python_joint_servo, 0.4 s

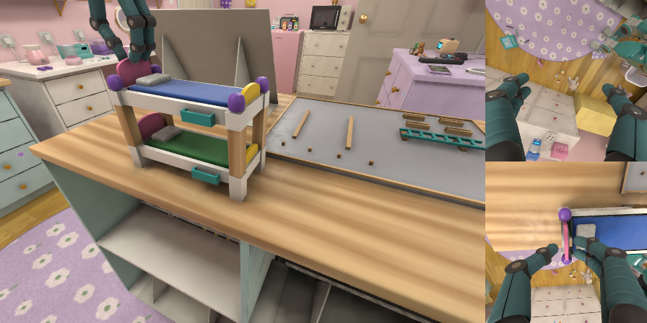R joints 95 45 -75 59 -85 94 14, 583 -215 1005, -4 -3 -100, -94 -34 5, 23, tips 0 -21 146, 12 19 147, -12 19 147. L joints 57 111 -33 123 -64 93 -104, 301 389 1097, 0 0 -100, -76 -65 0, 112, tips 0 66 145, 12 -64 147, -12 -64 147. Torso joints 485. Base. Head -46 35. Camera 170 -63 1058, 57 -59 -57, -72 -70 0
right.servo_j([1.654, 0.794, -1.305, 1.036, -1.479, 1.649, 0.236])
right.gripper.move(0.023)
right.move_thumb(0.000, -0.021, 0.146)
right.move_index(0.012, 0.019, 0.147)
right.move_middle(-0.012, 0.019, 0.147)
left.servo_j([0.992, 1.945, -0.573, 2.150, -1.117, 1.619, -1.814])
left.gripper.move(0.112)
left.move_thumb(0.000, 0.066, 0.145)
left.move_index(0.012, -0.064, 0.147)
left.move_middle(-0.012, -0.064, 0.147)
torso.move(0.485)
base.move(0.000, 0.000, 0.000)
head.move(-0.797, 0.612)

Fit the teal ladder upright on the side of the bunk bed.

right.servo_j([1.631, 1.068, -1.264, 1.374, -1.420, 1.686, 0.482])
right.gripper.move(0.050)
right.move_thumb(0.000, -0.033, 0.146)
right.move_index(0.012, 0.032, 0.147)
right.move_middle(-0.012, 0.033, 0.147)
left.servo_j([0.992, 1.944, -0.573, 2.149, -1.119, 1.619, -1.815])
left.gripper.move(0.113)
left.move_index(0.012, -0.065, 0.147)
left.move_middle(-0.012, -0.065, 0.147)
